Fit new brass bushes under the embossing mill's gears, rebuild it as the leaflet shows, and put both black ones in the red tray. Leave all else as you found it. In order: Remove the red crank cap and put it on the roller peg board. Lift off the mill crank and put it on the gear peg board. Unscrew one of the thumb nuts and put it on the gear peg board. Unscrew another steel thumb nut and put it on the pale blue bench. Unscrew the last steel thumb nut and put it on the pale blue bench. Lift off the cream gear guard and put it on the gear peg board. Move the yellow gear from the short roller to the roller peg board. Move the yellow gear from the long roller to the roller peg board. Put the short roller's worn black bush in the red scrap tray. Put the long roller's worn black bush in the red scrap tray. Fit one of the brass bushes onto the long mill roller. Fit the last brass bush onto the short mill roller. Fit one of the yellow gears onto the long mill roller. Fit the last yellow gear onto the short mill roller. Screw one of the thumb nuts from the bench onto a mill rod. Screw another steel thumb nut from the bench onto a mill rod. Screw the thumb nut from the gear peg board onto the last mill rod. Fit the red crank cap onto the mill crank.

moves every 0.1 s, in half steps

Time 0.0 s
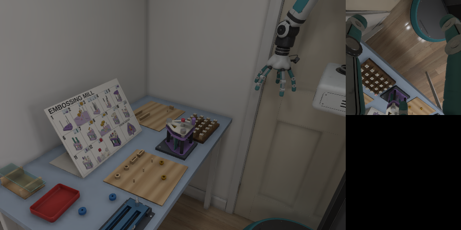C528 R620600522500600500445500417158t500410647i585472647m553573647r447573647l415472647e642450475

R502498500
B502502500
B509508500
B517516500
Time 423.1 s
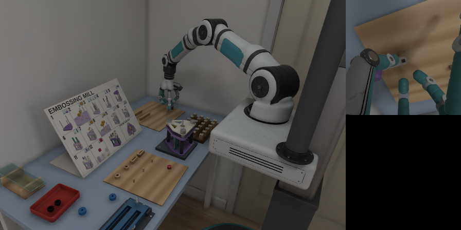C528 R498657587500600500403500523034t500475646i612464630m515520647r486520647l388464630e540542510

Rl499500499
hold
R501496496
hold
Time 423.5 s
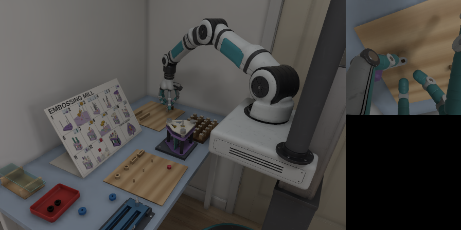C528 R498657586500600500403500523034t500475646i612464630m515520647r486520647l387463629e540542510

R500496498
hold
hold
R501510498500498500500
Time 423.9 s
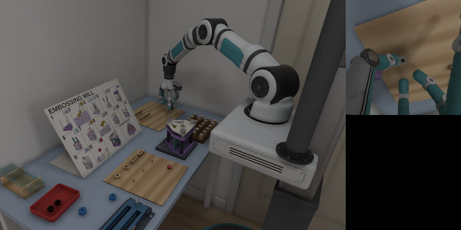C528 R498657587500600500403500522034t500475646i612464630m515520647r486520647l387463629e540542510

R503524497
R504540499500498500500
R502546500500496500500t500501500i501500499m499498500r501498500
R502538500t500505500m497496500r503495500
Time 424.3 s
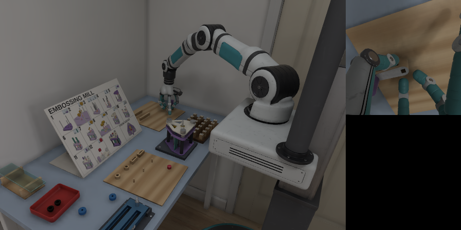C528 R498665587500600499402500520033t500475646i612464630m514520647r486520647l387463629e540548511

R501524498m497495500
Rt500505500m497495500r503495500
Rt500505500i502499498m497495500r503495500
Rt500505500m497495500r503495500
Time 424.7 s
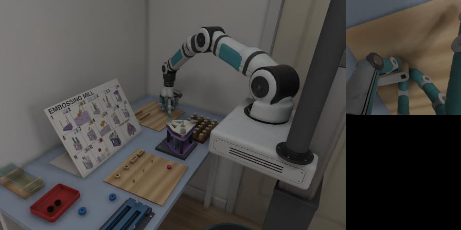C528 R498668586500600499402500520018t500483647i611464631m510514647r490514647l387463629e539550512

Rt500505500m496495499r504495499
Rt500505500m496495499r503497499
Rt500503498m497497498r503497498
R502500500t500508495i499500501m495493495r506492495l504501504
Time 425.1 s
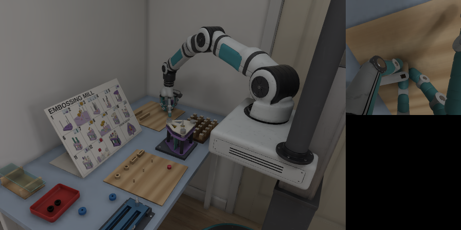C528 R498668586500600499402500520014t500485647i612464630m509512648r491512647l387463629e539550512

Rt500514490i496501504m492489491r509488491l506502505
R501496498t500515490i493502506m491488491r509487491l506502505
R501486498t500515491i493503506l506502505
R501474498i494502505l506502505
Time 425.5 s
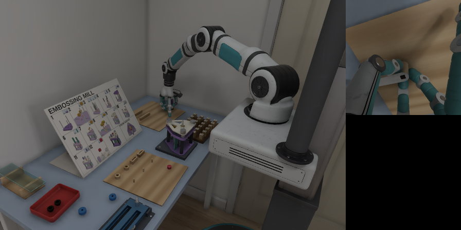C528 R498666587500600499402500520012t500486646i605466636m508511646r492511647l394466635e539549511

R501462498502502500500i494502505l506502505
R501452496502506500500l506502504
R501436489500514500500l506502504
R505424478498522500500
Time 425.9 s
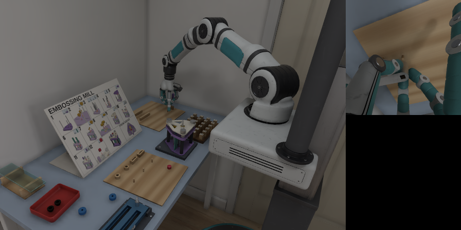C528 R498655585500600500404500527012t500486646i600467640m508511646r492511647l402468641e540541509

R507420463500526500500l506502503
R510426448500530500500
R514432431500536500500
R517438418498542499500l505501502
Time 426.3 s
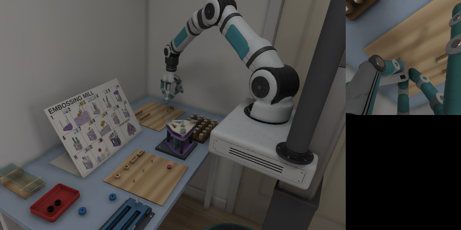C528 R501640573500600500414499551012t500486646i600467640m508511646r492511647l407470643e543522501

R520446406498546499500
R522454398500548500500
R522462391500550500500
R523468387498554499500
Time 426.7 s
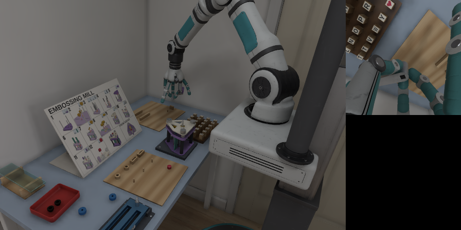C528 R505631550500600501439499579012t500486646i600467640m508511646r492511647l411471645e548504486

R523474385498554499500
R523480385498552500500
R523484385498552500500
R523486387498550500500
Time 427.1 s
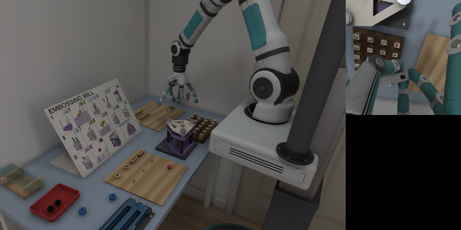C528 R510627525500600501474499597012t500486646i600467640m508511646r492511647l411471645e553492471

R525490385498546500500
R525492387498542500500
R521494396498536499500
R519498411498528499500
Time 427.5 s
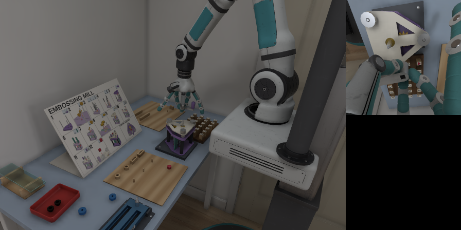C528 R514625501500600500504500600012t500486646i600467640m508511646r492511647l411471645e560485457

R513498437498520500500
R509498463498512500500
R506498484
R503500495
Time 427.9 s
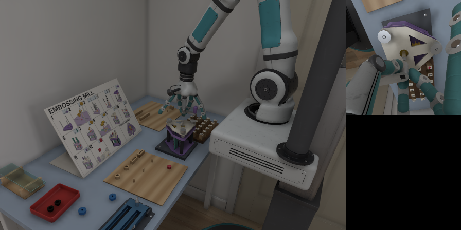C528 R516625494500600500512500599012t500486646i600467640m508511646r492511647l411471645e563483451

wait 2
R502498501
hold
R502498501
R503500503
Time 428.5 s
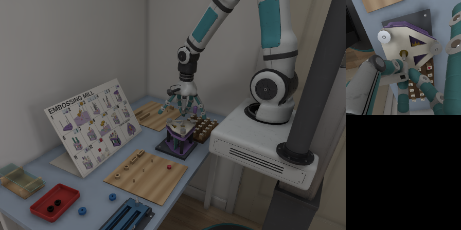C528 R516625494500600500511500599012t500486646i600467640m508511646r492511647l411471645e563483452

hold
hold
hold
R502500500m492489493r508487491
R502504500
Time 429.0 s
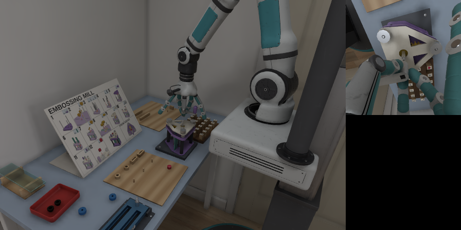C528 R516626494500600500511500599012t500486646i600467640m508511646r492511647l411471645e562483452

R502508500
R502510501
R502510501
R502510500
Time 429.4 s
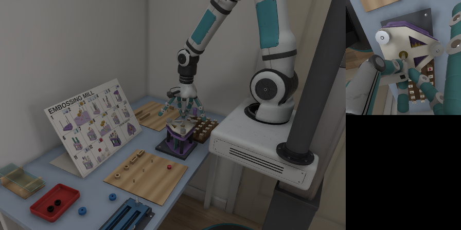C528 R516628494500600499511500599012t500486646i600467640m508511646r491511646l411471645e561484453

R502510500
R502510500500502500500
R502508501
R502508500
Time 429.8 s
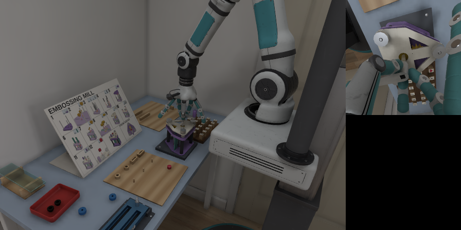C528 R516631494500600500512500599012t500486646i600467640m508511646r491511646l411471645e559485455

R502508500
R502506500
R502504501
R502504501
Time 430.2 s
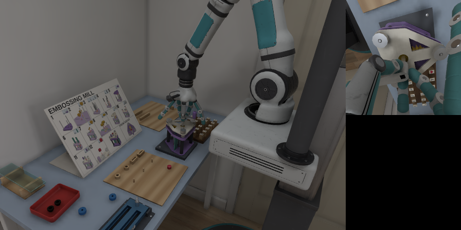C528 R516632494500600500512500599012t500486646i600467640m508511646r491511646l411471645e558485456

R502504500
R502506500
R502508500
R502508500
